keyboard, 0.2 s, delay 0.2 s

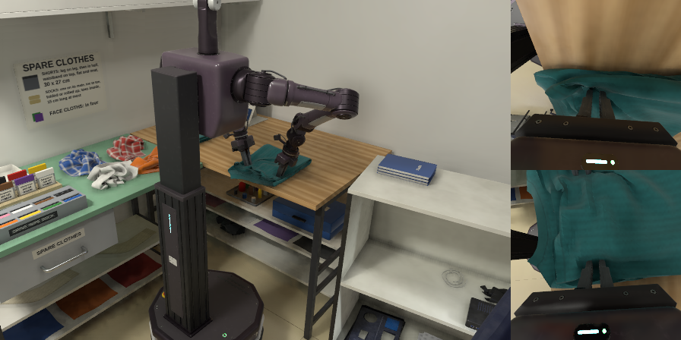R 128 837 1705, -26 94 22, 64 0 77, 12. L -19 837 1814, 26 94 -22, 64 0 76, 12. Base. Camera 1661, 1 43 90, 100 -2 0

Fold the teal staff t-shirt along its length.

L> a5 r1 s5
